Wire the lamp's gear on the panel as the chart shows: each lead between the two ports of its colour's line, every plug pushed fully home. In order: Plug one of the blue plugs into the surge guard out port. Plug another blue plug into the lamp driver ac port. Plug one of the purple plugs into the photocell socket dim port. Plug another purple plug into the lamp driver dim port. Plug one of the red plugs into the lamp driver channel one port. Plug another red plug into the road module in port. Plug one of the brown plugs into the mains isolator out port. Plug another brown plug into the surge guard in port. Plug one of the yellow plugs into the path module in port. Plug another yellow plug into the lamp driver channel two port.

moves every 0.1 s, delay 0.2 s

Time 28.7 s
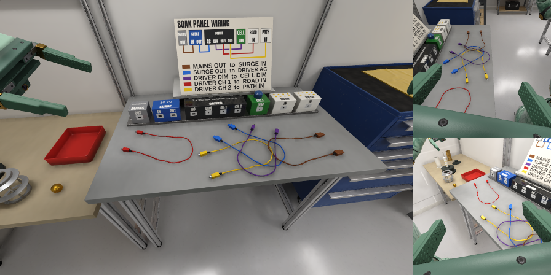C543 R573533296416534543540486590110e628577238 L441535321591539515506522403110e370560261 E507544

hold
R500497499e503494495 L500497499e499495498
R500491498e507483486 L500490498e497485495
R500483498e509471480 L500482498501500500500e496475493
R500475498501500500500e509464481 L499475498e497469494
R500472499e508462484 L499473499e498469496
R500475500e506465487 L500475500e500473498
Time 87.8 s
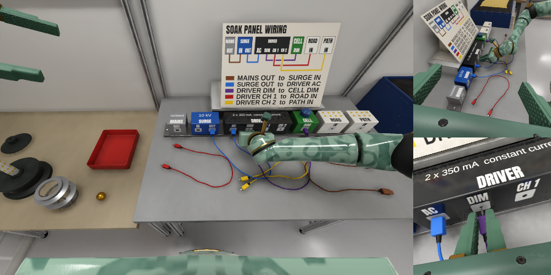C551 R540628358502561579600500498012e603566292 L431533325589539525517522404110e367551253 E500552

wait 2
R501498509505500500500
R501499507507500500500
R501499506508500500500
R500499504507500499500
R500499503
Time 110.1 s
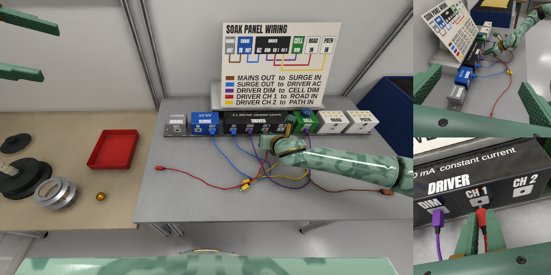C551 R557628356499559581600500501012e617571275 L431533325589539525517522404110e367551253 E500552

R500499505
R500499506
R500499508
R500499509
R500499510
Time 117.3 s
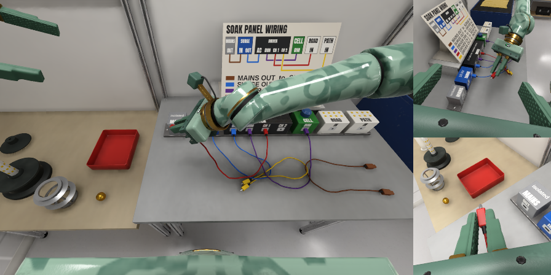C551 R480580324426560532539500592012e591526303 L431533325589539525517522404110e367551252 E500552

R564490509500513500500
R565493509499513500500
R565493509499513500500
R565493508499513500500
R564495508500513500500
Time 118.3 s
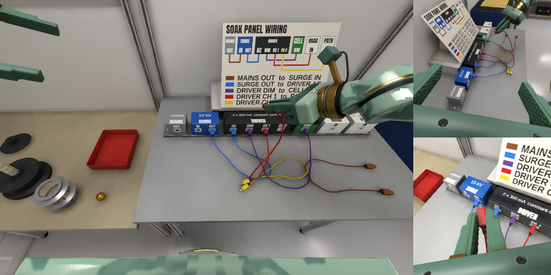C551 R545573334447559561576500565012e634529260 L431533325589539525517522404110e366551252 E500552

R565511507499513499500
R565512508500513500500
R563514507500513500500
R560519506500513500500
R554529505500513499500
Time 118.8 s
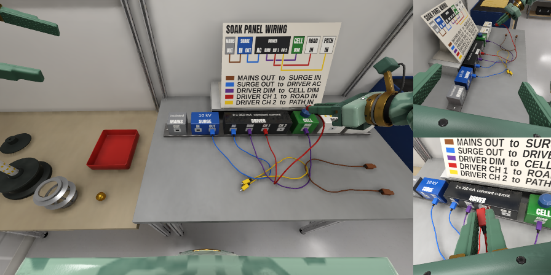C551 R580580340463560571589501546012e639538239 L431533325589539525517522404110e367551252 E500552

R549541504500513499500
R544547503500514499500
R543549502500514499500
R543549502500514499500
R542548503501513499500
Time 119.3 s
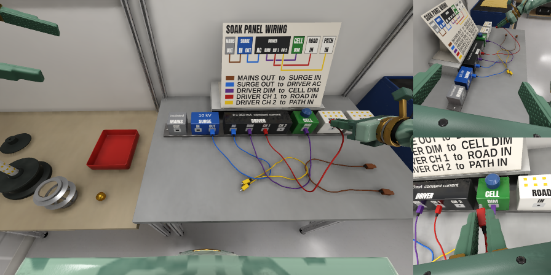C551 R605601343481560578597500524012e640541236 L431533325589539525517522404110e367551252 E500552

R539545508501512499500e496505525
R535541513501511499500e495513527 Le501502502
R528532521501509500500
R521525525501506500500
R513516522
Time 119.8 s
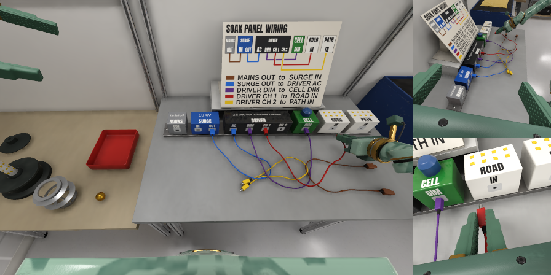C551 R624623348496560580600500504012e638544248 L431533325589539525517522404110e367551253 E500552

R507508515
R502503507
hold
hold
hold
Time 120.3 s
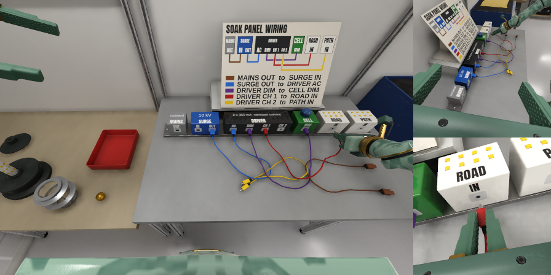C551 R628628355498560580600500502012e635549255 L431533325589539525517522404110e367551253 E500552

R500500501
R499500502
R499499504500501500500
R499499505
R499500505500501500500
R500500505
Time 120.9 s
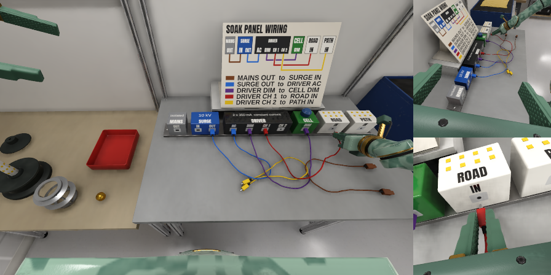C551 R627628356499560580600501501012e635549257 L431533325589539525517522404110e367551253 E500552

R500499505
R500499505
R500499505
R499499506
R499499507
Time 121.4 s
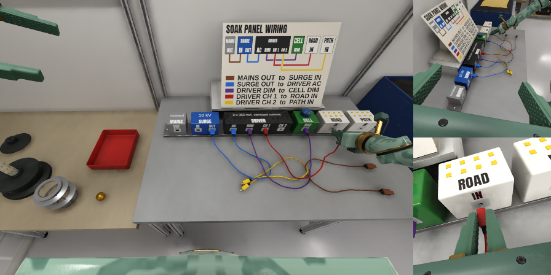C551 R627629359499560580600501501012e634549259 L431533325589539525517522404110e367551253 E500552

R500499508
R500499509
R500499510
R500499512
R499499512
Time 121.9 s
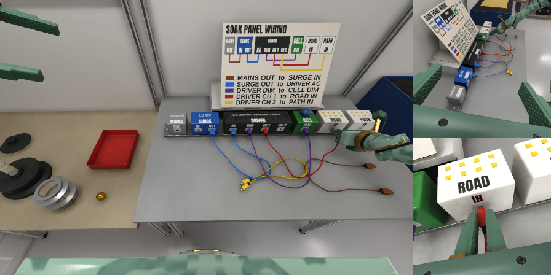C551 R627629361499561579600501501012e633549262 L431533325589539525517522404110e367551253 E500552

R500500501500500500500
R500500501501500500500
hold
hold
hold
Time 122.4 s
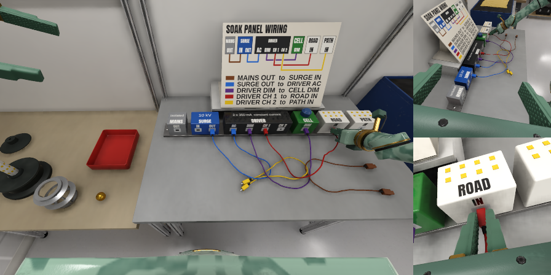C551 R627629361499561579600501501012e633549261 L431533325589539525517522404110e367551253 E500552

hold
R499499500
R499499499
R499499499501500500500
hold
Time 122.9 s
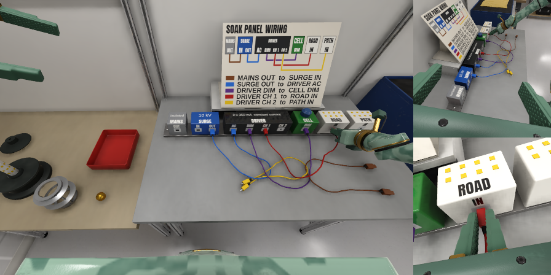C551 R627629361499561579600500501012e633549260 L431533325589539525517522404110e367551253 E500552

hold
hold
R499499499500500500513
hold
hold
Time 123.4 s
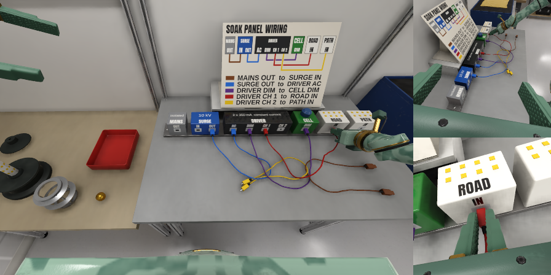C551 R627629361499560580600500501016e633549260 L431533325589539525517522404110e367551253 E500552

hold
R500497497
R500491493
R500480485501501500513
R500470474503502500500
